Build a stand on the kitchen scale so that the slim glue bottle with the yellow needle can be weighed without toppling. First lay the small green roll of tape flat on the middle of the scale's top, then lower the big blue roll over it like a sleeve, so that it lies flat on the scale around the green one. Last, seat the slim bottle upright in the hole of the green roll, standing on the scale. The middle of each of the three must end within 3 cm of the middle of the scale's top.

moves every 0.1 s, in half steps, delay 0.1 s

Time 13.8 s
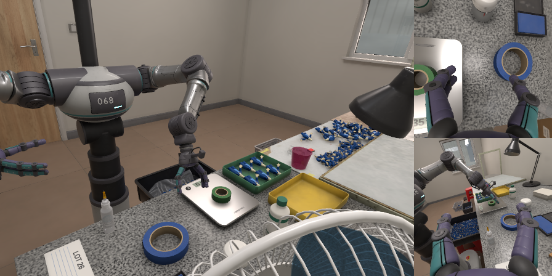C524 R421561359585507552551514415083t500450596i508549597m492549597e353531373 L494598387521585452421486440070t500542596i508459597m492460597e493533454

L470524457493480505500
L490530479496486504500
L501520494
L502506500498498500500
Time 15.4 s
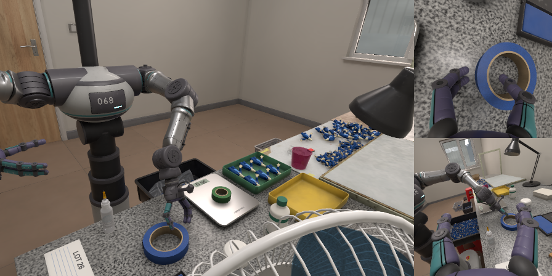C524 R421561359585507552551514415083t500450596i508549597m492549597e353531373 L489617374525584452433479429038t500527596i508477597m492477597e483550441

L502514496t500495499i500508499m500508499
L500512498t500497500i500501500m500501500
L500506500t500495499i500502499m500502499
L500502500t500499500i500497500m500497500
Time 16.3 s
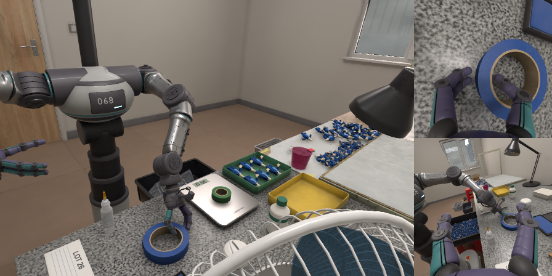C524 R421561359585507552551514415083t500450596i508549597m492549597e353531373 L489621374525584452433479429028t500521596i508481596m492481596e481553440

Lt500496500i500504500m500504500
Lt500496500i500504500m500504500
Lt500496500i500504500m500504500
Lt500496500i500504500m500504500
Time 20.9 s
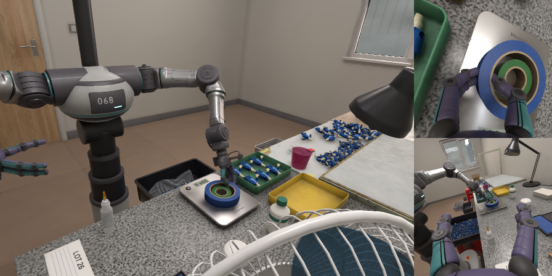C524 R421561359585507552551514415083t500450596i508549597m492549597e353531373 L525616420528585455443477421013t500514596i508490596m492489596e504542480

L500496500i500499500
L500478500498502500500t500503500i500497500m500497500
L496458500498506498500
L480440496497514492500t500501500
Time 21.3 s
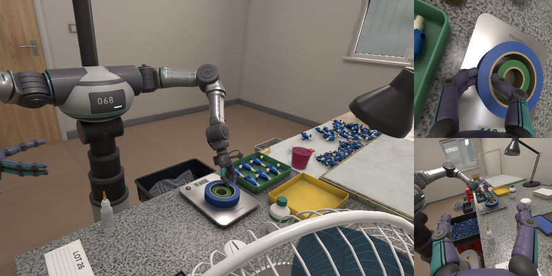C524 R421561359585507552551514415083t500450596i508549597m492549597e353531373 L525614420528584455443477421016t500515596i508488596m492487596e504541480

L463432491493520487500i500497500
L437444484491522487500t500501500m500499500
L418462478491520487500t500501500m500498500
L410478474491520487500i500498500
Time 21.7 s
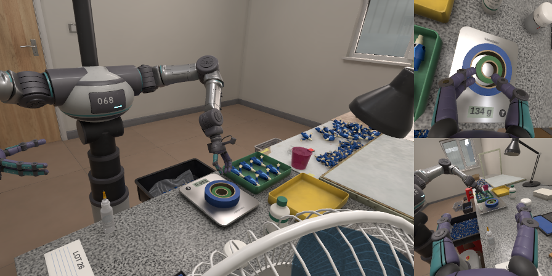C524 R421561359585507552551514415083t500450596i508549597m492549597e353531373 L517601418528580447431478431020t500517596i508485596m492485596e503535486

L406486473491520487500
L404490473491518487500
L404494473491518489500
L404496473491520489500
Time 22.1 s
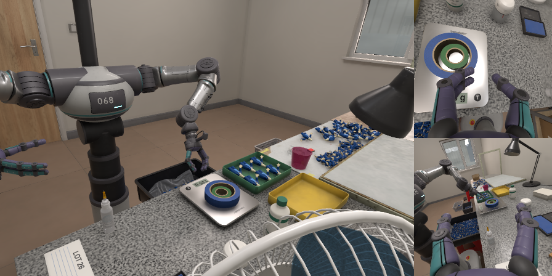C524 R421561359585507552551514415083t500450596i508549597m492549597e353531373 L497597412528573438420482443023t500518596i508483596m492483596e504537482

L406496473493520489500e490522439
L406498473493518489500e484520430
L404500473491518487500e475518419
L404502473491520487500e466520416
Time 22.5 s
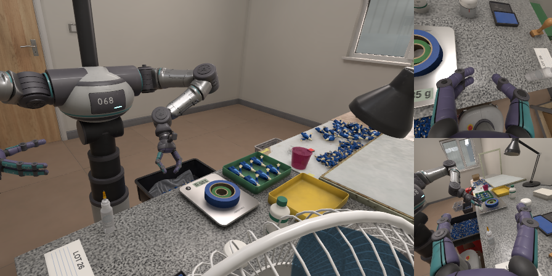C524 R421561359585507552551514415083t500450596i508549597m492549597e353531373 L476597406524567430411486456023t500518596i508483596m492483596e501540468

L406504473493520489500e457524420
L406506473493518489500
L408508471493518489500
L417514468493518489500
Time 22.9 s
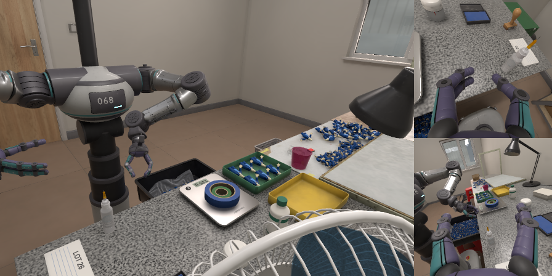C524 R421561359585507552551514415083t500450596i508549597m492549597e353531373 L454597400519561423405492470023t500518596i508483596m492483596e492545450

L429518465491518487500
L459518466493516489500
L488516473497510494500
L499510486498506498500
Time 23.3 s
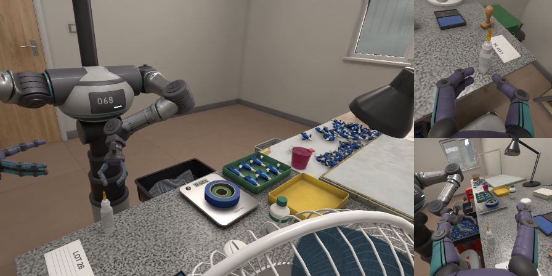C524 R421561359585507552551514415083t500450596i508549597m492549597e353531373 L439601393514555417401499483023t500518596i508483596m492483596e481550439

L500504496
hold
hold
L503506488t500502500i500498500m500498500
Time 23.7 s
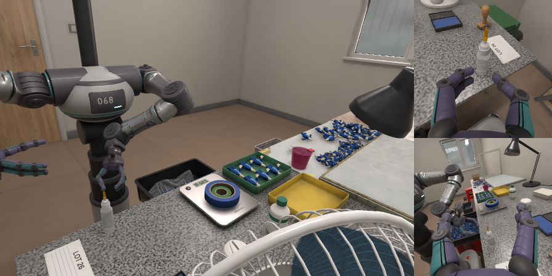C524 R421561359585507552551514415083t500450596i508549597m492549597e353531373 L439602391512554417401500486023t500518596i508483596m492483596e480551439

L504516474t500506500i500494500m500494500
L506524460t500509500i500491500m500491500
L508530455
L508526461
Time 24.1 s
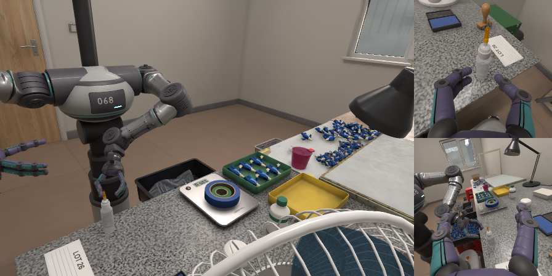C524 R421561359585507552551514415083t500450596i508549597m492549597e353531373 L440606385512554417401500486032t500522596i508479596m492479596e479553438

L505520468
L502514476
L502510482
L503506490
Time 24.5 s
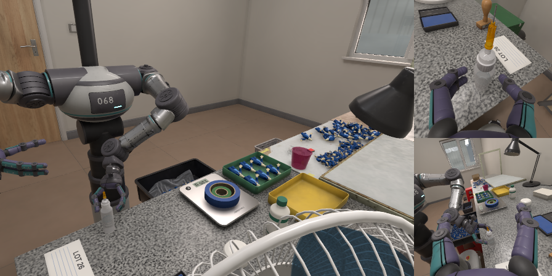C524 R421561359585507552551514415083t500450596i508549597m492549597e353531373 L441611378512554417401500485041t500527596i508474596m492474596e476556437

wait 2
Lt500498500i500502500m500502500
Lt500495500i500505500m500505500
hold
Lt500495500i500505500m500505500
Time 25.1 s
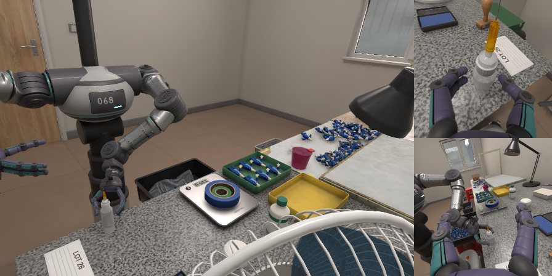C524 R421561359585507552551514415083t500450596i508549597m492549597e353531373 L442611377512554417401500486038t500525596i508476596m492476596e475556437

Lt500495500i500505500m500504500
Lt500495500i500505500m500504500
Lt500495500i500504500m500504500
Lt500499500i500502500m500504500
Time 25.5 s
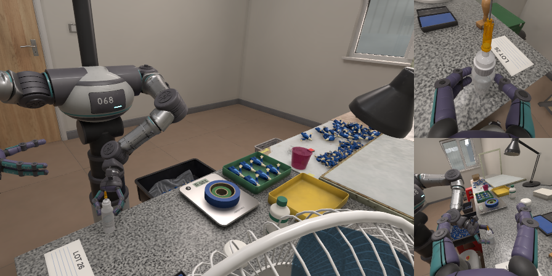C524 R421561359585507552551514415083t500450596i508549597m492549597e353531373 L442611377512554417401500486027t500520596i508481596m492481596e475556437

Li500499500m500504500
Lt500496499i500502500m500501500
Lt500490497i500506499m500504499
Lt500486496i500509498m500507498
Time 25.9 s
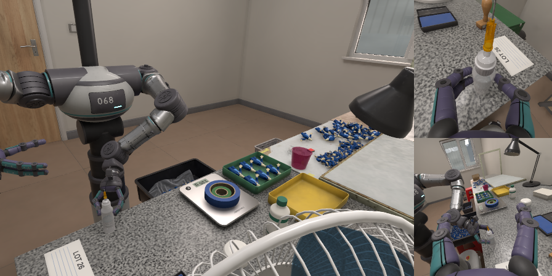C524 R421561359585507552551514415083t500450596i508549597m492549597e353531373 L442611377512554417401500486026t500520596i508481597m492483597e475556437

L500496500t500488496m500508498
L500480500i500510497m500509497
L502458502500498500500
L510434505500494500500
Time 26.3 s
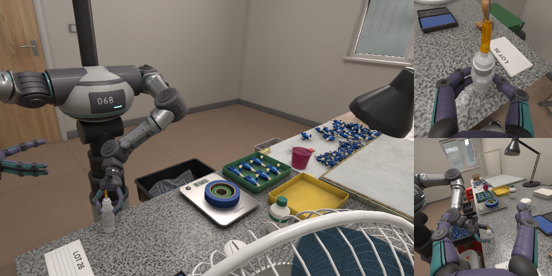C524 R421561359585507552551514415083t500450596i508549597m492549597e353531373 L442610376512554417401500486023t500517596i508482597m492482597e476555436

L523422512502492500500
L550432525502492500500
L577452535502492500500
L591472541500490500500
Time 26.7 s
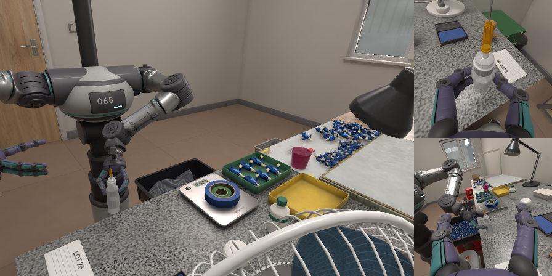C524 R421561359585507552551514415083t500450596i508549597m492549597e353531373 L448595379516555418402500480023t500517596i508482596m492483596e482543440

L594486543500492500500e562484572
L596492545502492500500e559490580
L598496545502492500500e549492581
L596498545502492500500e539490580
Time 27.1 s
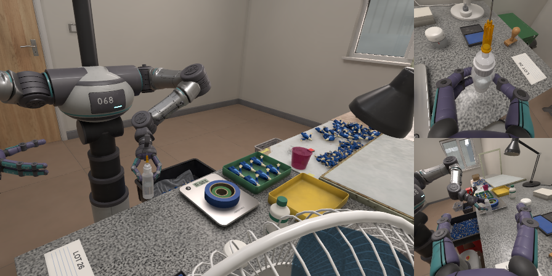C524 R421561359585507552551514415083t500450596i508549597m492549597e353531373 L469591389521555420403500474023t500517596i508482596m492483596e495538455

L596500545502492500500
L596502543500492500500
L596504543500492500500
L596506545502492500500
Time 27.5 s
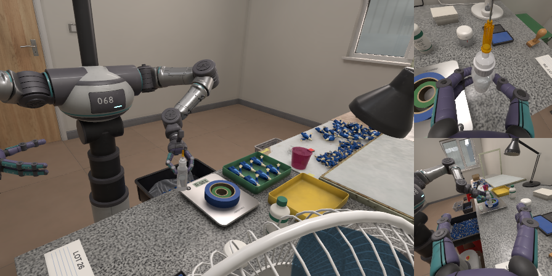C524 R421561359585507552551514415083t500450596i508549597m492549597e353531373 L490591398526556421405500468023t500517596i508482596m492483596e502537473

L594510545502492500500
L587516540502492500500
L575522533500494500500
L548528523500494500500
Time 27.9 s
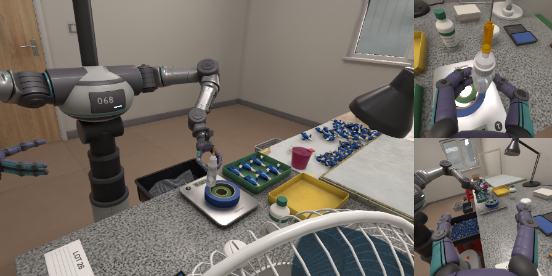C524 R421561359585507552551514415083t500450596i508549597m492549597e353531373 L511593408530557424407500463023t500517596i508482596m492483596e504538486

L521530510
L506520503
L500506500500498500500
hold
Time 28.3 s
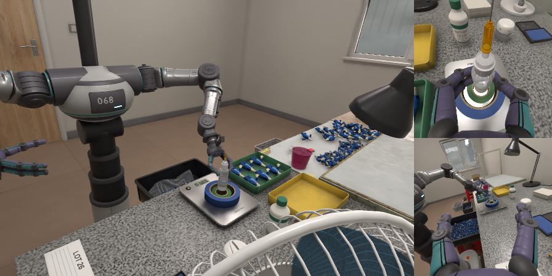C524 R421561359585507552551514415083t500450596i508549597m492549597e353531373 L518599411532557425408500460023t500517596i508482596m492483596e505542488

hold
L500500500
hold
L500506502
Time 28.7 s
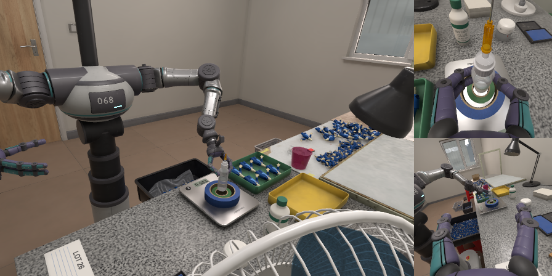C524 R421561359585507552551514415083t500450596i508549597m492549597e353531373 L518599411533557425408500460023t500517596i508482596m492483596e505542488

L498516502500500496500
L496524502
L498528500
L500524500
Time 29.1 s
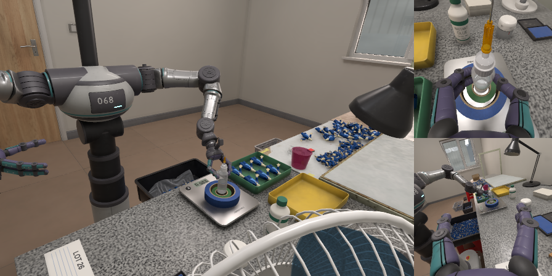C524 R421561359585507552551514415083t500450596i508549597m492549597e353531373 L517602411534557425408501460023t500517596i508482596m492483596e505545488

L500520502
L500514500
L500506500
hold
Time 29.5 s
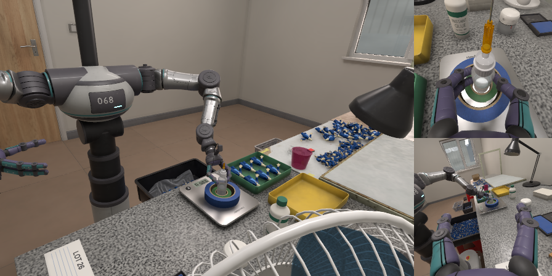C524 R421561359585507552551514415083t500450596i508549597m492549597e353531373 L517607411534557425408501460023t500517596i508482596m492483596e505548487

hold
hold
Lt500494498i500505499m500504499
L500498500500498500500t500499500i500501500m500501500
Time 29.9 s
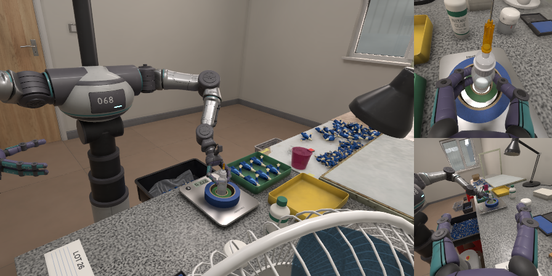C524 R421561359585507552551514415083t500450596i508549597m492549597e353531373 L517607411534557425408501460023t500517596i508482596m492483596e505548487

Lt500501500i500499500m500499500
L500500500
Lt500501500i500499500m500499500
L498498504i500499500m500499500
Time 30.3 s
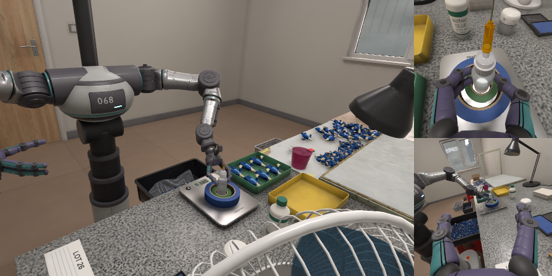C524 R421561359585507552551514415083t500450596i508549597m492549597e353531373 L517607411535557425409501459026t500519596i508481597m492482596e505548486

L493488515t500505500i500495500m500495500
L485474531500502500500t500508500i500492500m500491500
L480460544504502500500t500511500i500489500m500489500
L479454548510500505500t500512500i500488500m500488500
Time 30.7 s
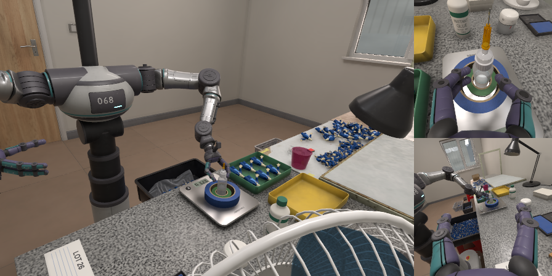C524 R421561359585507552551514415083t500450596i508549597m492549597e353531373 L516604414534557425409501460034t500523596i508477597m492478596e505546491

L480458538519500510500t500512500i500487500m500487500
L485464529527500515500t500512500i500488500m500487500e488436503
L488468523529498515500t500512500i500488500m500488500
L490470519527498515500t500510500i500488500m500488500
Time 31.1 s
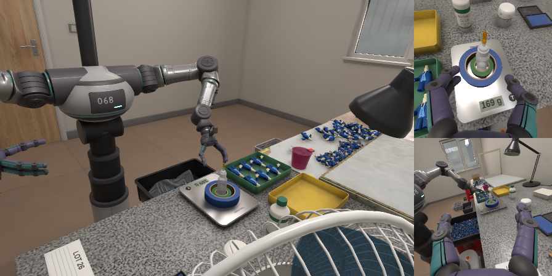C524 R421561359585507552551514415083t500450596i508549597m492549597e353531373 L512595423530568433408501460063t500537597i508463597m492463597e503534497

L495474516521498510500t500508500
L497480512513498507500t500505500m500495500
L497490506508500505500
hold
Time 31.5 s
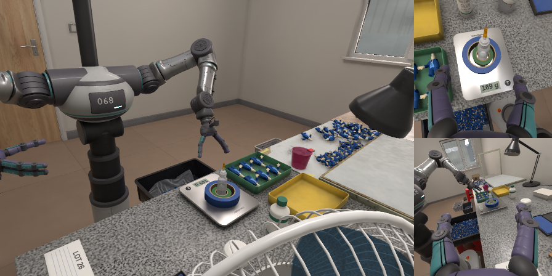C524 R421561359585507552551514415083t500450596i508549597m492549597e353531373 L510590427525580445409500459083t500549597i508451597m492451597e498520493

L500500500
hold
hold
hold
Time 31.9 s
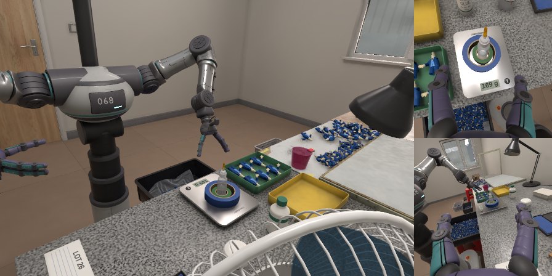C524 R421561359585507552551514415083t500450596i508549597m492549597e353531373 L510590427524581446409500459083t500550597i508451597m492450597e497518492

hold
hold
hold
hold
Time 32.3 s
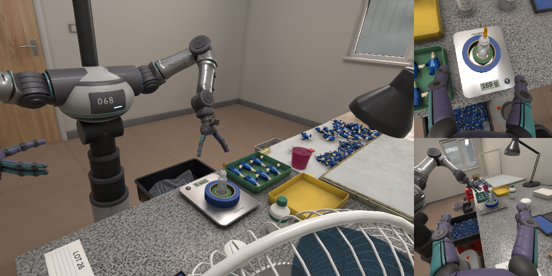C524 R421561359585507552551514415083t500450596i508549597m492549597e353531373 L510590427524581446409500459083t500550597i508451597m492450597e497518492

hold
hold
hold
hold
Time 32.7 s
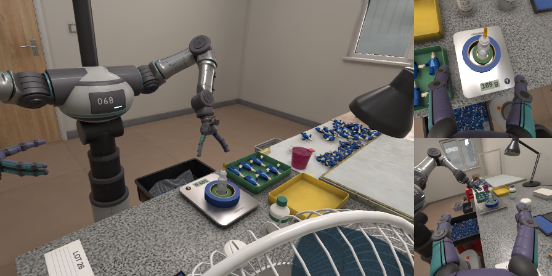C524 R421561359585507552551514415083t500450596i508549597m492549597e353531373 L510590427524581446409500459083t500550597i508451597m492450597e497518492

done
